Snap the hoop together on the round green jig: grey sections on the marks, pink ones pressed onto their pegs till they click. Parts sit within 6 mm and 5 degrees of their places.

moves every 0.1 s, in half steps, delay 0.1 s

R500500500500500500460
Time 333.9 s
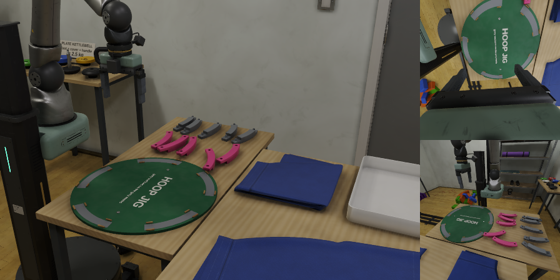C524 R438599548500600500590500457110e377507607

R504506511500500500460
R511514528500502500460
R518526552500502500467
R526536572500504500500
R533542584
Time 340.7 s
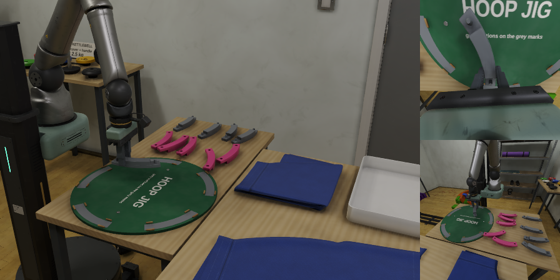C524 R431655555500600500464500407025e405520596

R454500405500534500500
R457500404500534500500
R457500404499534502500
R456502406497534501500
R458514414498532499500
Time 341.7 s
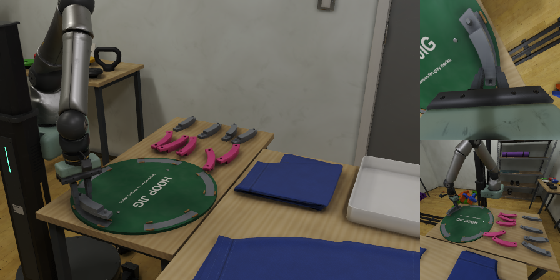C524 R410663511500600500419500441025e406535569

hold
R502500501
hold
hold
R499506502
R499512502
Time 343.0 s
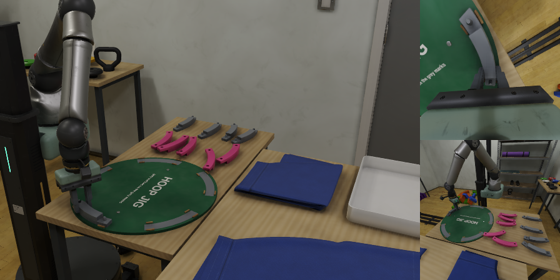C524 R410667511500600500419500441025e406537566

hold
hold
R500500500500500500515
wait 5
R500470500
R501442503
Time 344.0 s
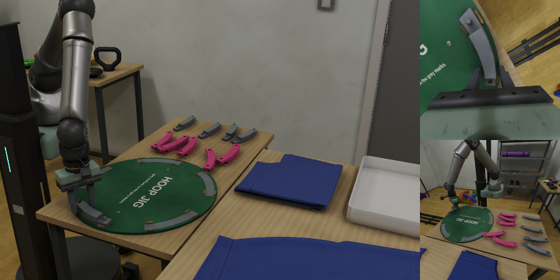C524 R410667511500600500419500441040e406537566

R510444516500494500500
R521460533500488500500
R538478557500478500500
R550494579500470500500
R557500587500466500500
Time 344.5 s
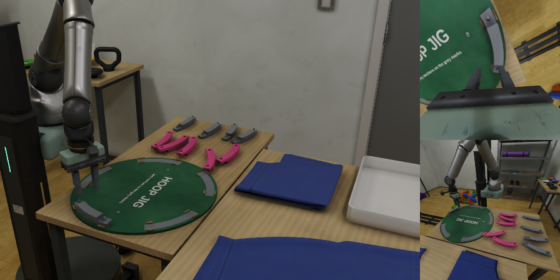C524 R414655518500600500425500434040e404528577

R557500587500464500500
R558500590502466501500
R556500589502466501500
R556500589500466500500
R557500587500466500500
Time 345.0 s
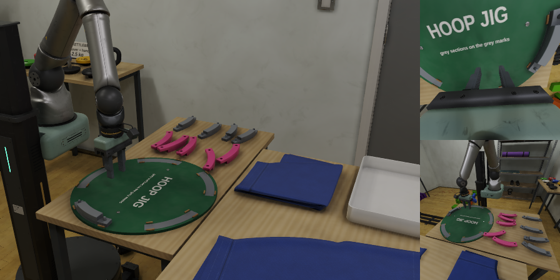C524 R430655543500600500451500413040e407523591

R559500588500466500500
R557500587500466500500
R556500589500466500500
R557500587500466500500
R557500587503466499500
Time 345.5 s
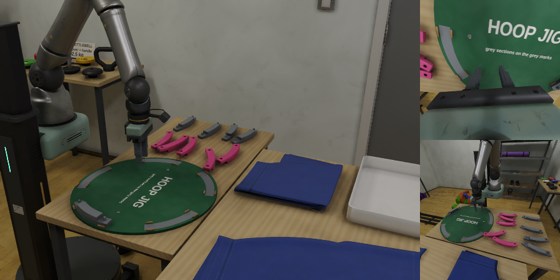C524 R446655567500600499482499402040e410522604

R557500587503466499500
R556500589500466500500
R556500589500466500500
R557500587500466500500
R558500585500466500500
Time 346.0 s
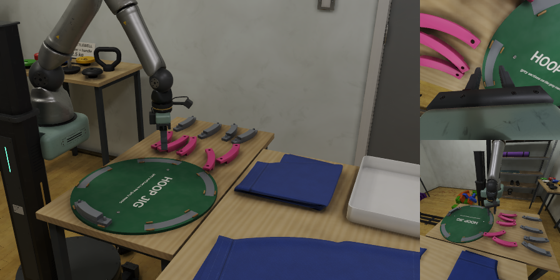C524 R462655592500600500516500401040e414523615

R558500590501466498500
R556500589501466498500
R557500587500466500500
R557500587500466500500
R557500587500464500500
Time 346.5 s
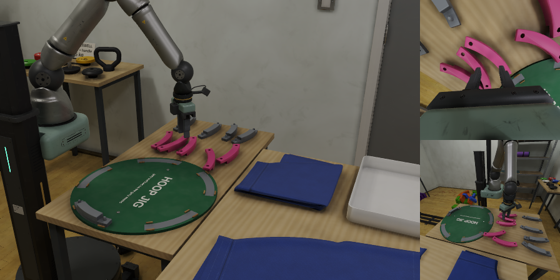C524 R478655617500600500547500412040e420528625

R557500587500466500500
R557500587501466498500
R557500587501466498500
R554500584500468500500
R550502579500470500500
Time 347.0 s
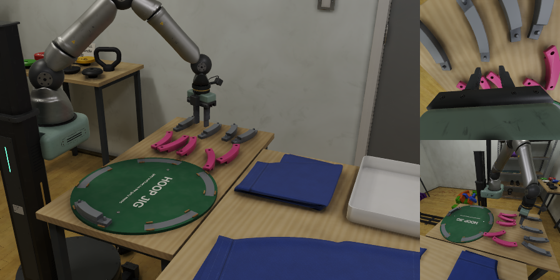C524 R494655641500600500574500432040e427536634

R539512560501476498500
R527520540503484499500
R512516520
hold
hold
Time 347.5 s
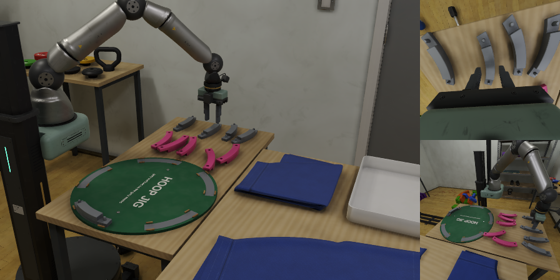C524 R503658656500600500585501448040e433544640

hold
R501530498
R501556498
R500554500
R498534499498498499500
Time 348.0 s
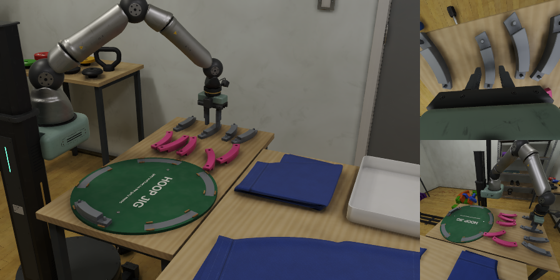C524 R503664656500600500585500447040e435548640

R500516500
R500504500500500500500
hold
R500500500500500500460
hold
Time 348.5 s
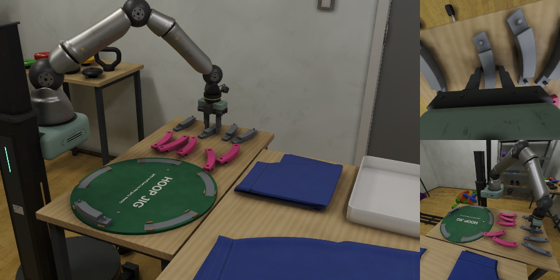C524 R503669655500600500585500448040e437550641

hold
hold
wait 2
R500470500
R497440496500502500500
R486432488500512500500
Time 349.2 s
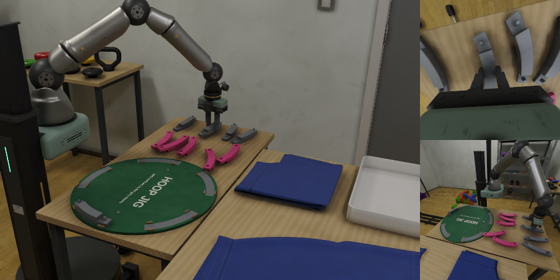C524 R503664655500600500585500448025e436549640

R474446476500524500500
R455468457500540500500
R438488441502554501500
R431498433499560502500
R430500431499562502500
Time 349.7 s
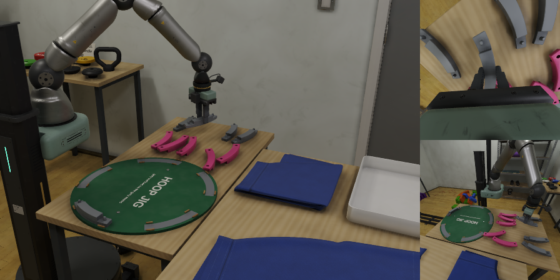C524 R491655644501600500561500421025e426536637

R428500434500564500500
R429500432500564500500
R431500433499562502500
R431500433499560502500
R431500433500562500500
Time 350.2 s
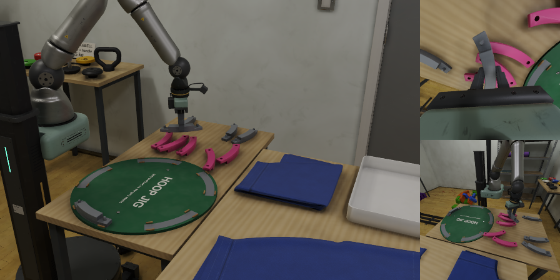C524 R471655625500600500505500400025e416526634

R429500432500562500500
R429500432499562502500
R431500433499562502500
R431500433500562500500
R431500433500562500500
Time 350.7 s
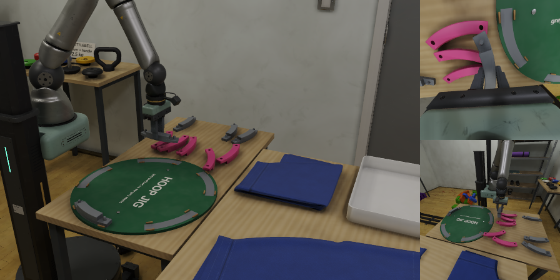C524 R452655607500600500447500415025e409520628

R431500433500562500500
R428500434499562502500
R429500432499562502500
R431500433500560500500
R431500433500562500500
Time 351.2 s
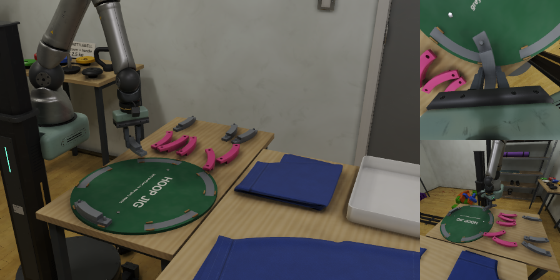C524 R432655588500600500408500461025e404516620

R429500432500562500500
R431500433499562502500
R432502434499560502500
R437516439500556500500
R443528444500550500500
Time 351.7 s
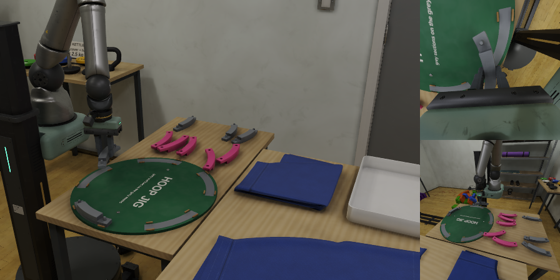C524 R412655570500600500402500519025e401516610

R460536460500536500500
R473538477500522500500
R486524488499510502500
hold
R502500501500500500500
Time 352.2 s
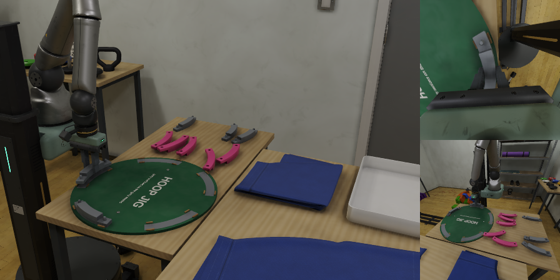C524 R404663562500600500410500543025e405521596

hold
hold
R500506500
R502512501
R502516501
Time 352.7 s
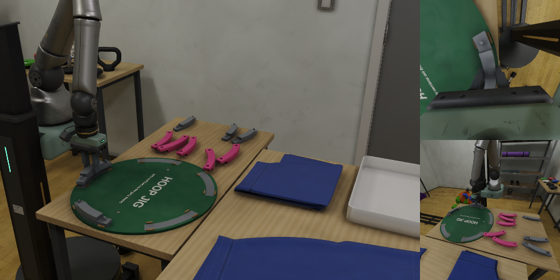C524 R404664562500600500410500543025e406521595

R500516500
R500510500
hold
hold
R500502500
R500502500500500500514
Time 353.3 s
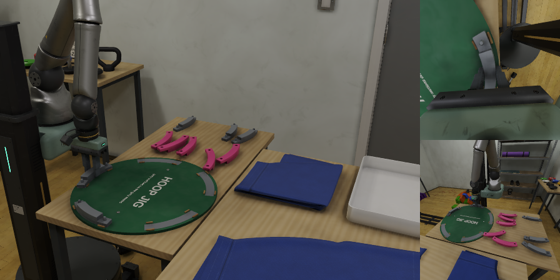C524 R404667562500600500410500543025e406523592

hold
hold
hold
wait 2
R500468500
R502440501
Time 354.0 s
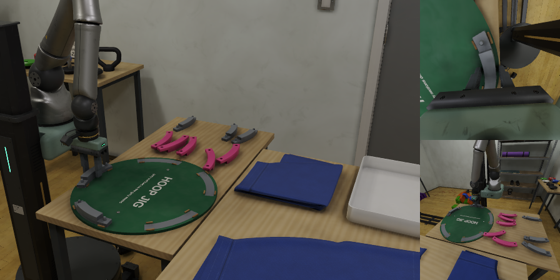C524 R404667562500600500410500543039e407523591

R513444513
R528462525
R548480547500502500500
R562494567
R567500581
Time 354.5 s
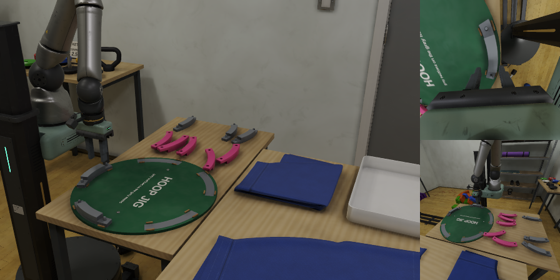C524 R411655568500600500410500543039e403516609

R561500587
R554500592500502500500
R547500593
R541500595
R540500594
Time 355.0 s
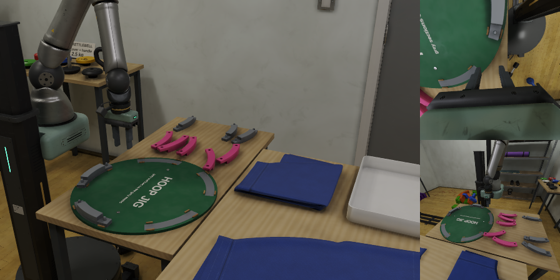C524 R427655592500600500410500544039e403517628

R543498591500502500500
R550498586
R555500586
R557500587
R557500587503502499500
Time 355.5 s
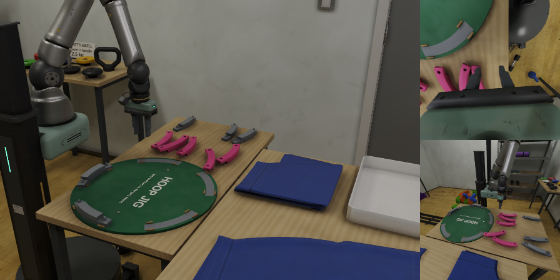C524 R440655617500600499411500545039e401520646

R555500586
R555500586
R555500586500502500500
R556500584
R555500586
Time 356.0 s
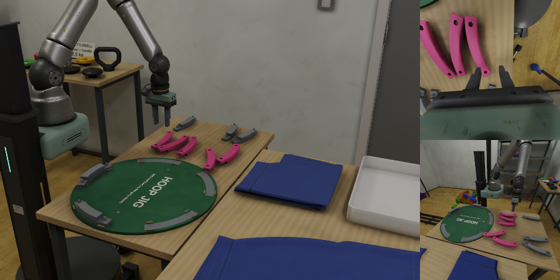C524 R455655642500600500412500547039e402527662

R555500586
R556500584
R552500583501502498500
R549502576
R537512559
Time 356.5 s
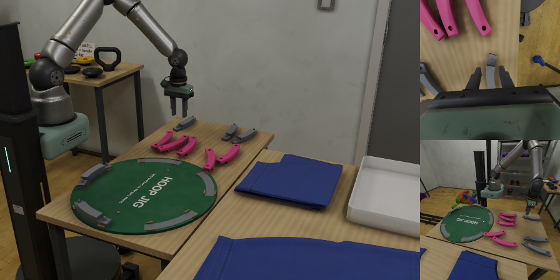C524 R471655665500600500412500548039e403537675

R526522538
R513516518
hold
hold
R500498500500500500500
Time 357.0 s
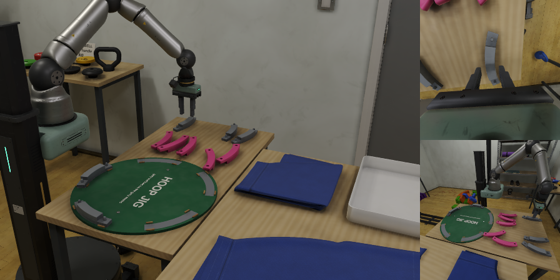C524 R477658675500600500412500548039e406543679

hold
R500506500
R500530500
R500554500
R500550500
R500534500
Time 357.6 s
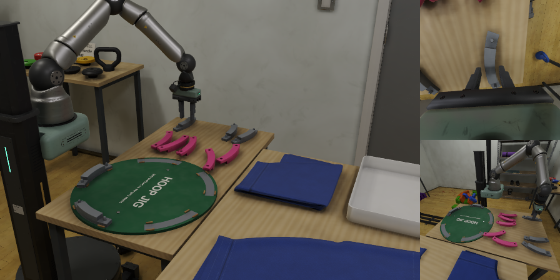C524 R477664675500600500412500548039e408546680

R502516501
hold
hold
R498500499500500500461
hold
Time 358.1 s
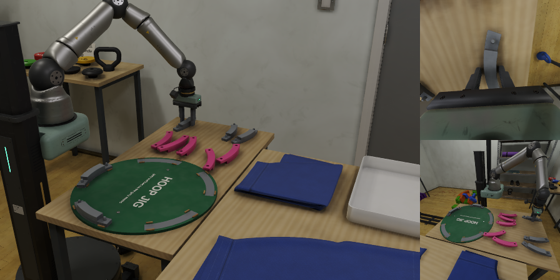C524 R477669675500600500412500548039e410549681

hold
hold
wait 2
R500470500
R499440497500498500500
R497434485500490500500
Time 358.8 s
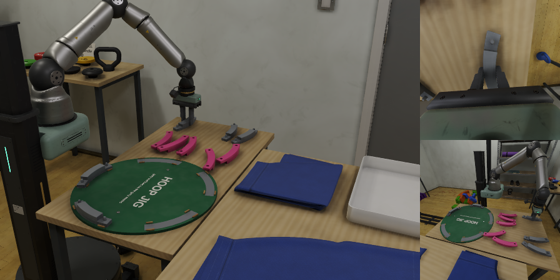C524 R477667675500600500412500548025e409548680

R492446467500478500500
R485468441500462500500
R480490420500448500500
R480500411499442502500
R478500410499442502500
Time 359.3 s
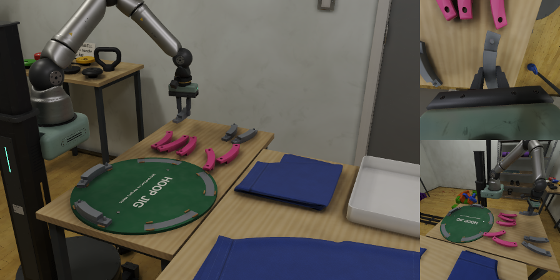C524 R474655662501600500402501521025e407536670

R478500410500442500500
R478500410500440500500
R478500410500440500500
R478500410500442500500
R478498410500442500500
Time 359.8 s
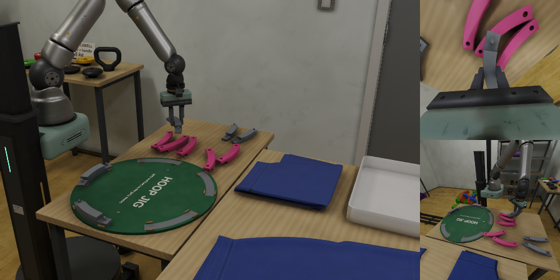C524 R468655637500600500406500465025e411527652

R477498412500440500500
R477500412500440500500
R478500410500442500500
R478500410499442502500
R479502413499442502500
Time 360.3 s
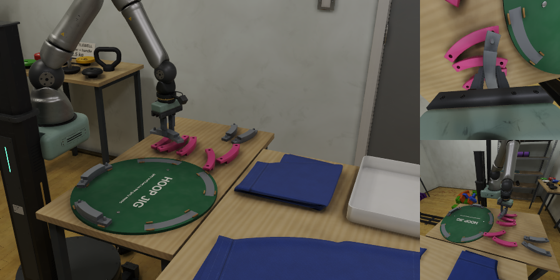C524 R461655612500600501440501420025e412523632

R481514418500446500500
R483528428498452499500
R486538448498466499500
R492538467500478500500
R497522485
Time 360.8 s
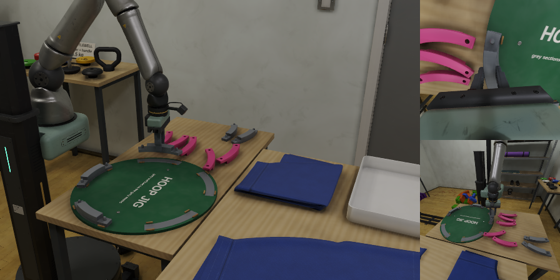C524 R456660592500600500482500402025e416524615

R500506496500498500500
hold
hold
R500506500
R500512500
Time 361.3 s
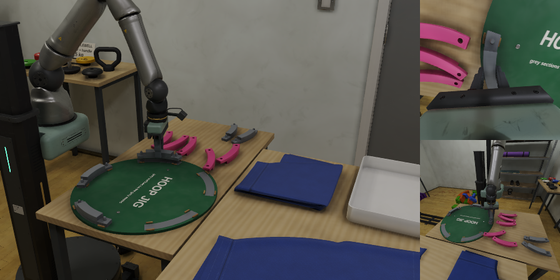C524 R456664590500600500487500401025e418526613

R500518500500498500500
R500516500
R500510500
hold
hold
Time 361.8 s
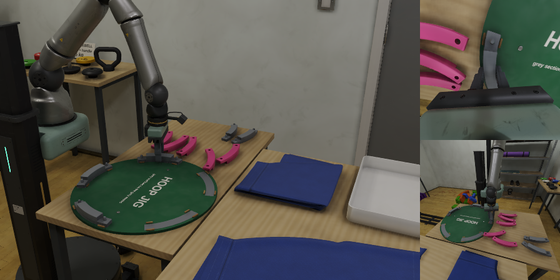C524 R456667590500600500488500401025e420528611

R500502500500500500514
hold
hold
hold
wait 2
R500468500
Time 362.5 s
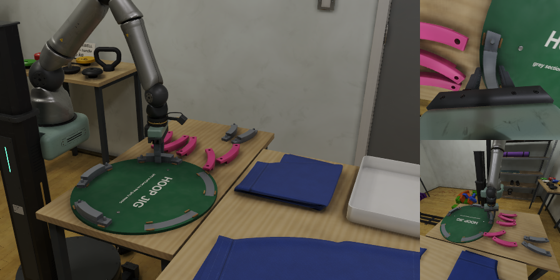C524 R456667590500600500488500401039e420528611

R501440503
R512442513500492500500
R529460526500482500500
R552480547500470500500
R570494565500460500500
